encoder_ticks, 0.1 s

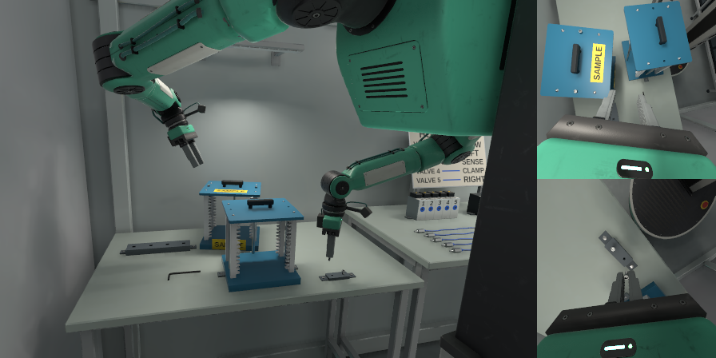R joints 46 25 -95 96 45 -73 30, 414 -54 86, 0 0 -100, -77 64 0, 9. L joints 72 37 -81 57 107 -85 -102, 693 287 323, -22 -41 -88, -88 47 0, 40. Torso joints 894. Base. Camera -314 464 499, 90 -38 -22, -38 -92 3
2572,2327,962,3143,2566,1214,2393,9,2868,2473,1124,2699,3264,1076,886,40,894,0,0,2048

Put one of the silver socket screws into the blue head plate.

2625,2318,967,3197,2611,1161,2356,0,2867,2473,1123,2699,3264,1076,886,40,894,0,0,2048
